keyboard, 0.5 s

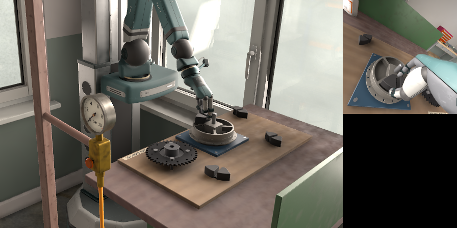R 142 612 1411, 12 99 4, 41 -1 -91, 23, tips 15 20 124, 16 72 125, 6 44 65. Base. Camera 705, 2 40 92, 100 -4 0

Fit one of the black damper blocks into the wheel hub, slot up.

> f5 z6 thumb 0 -10 1 index 0 9 1
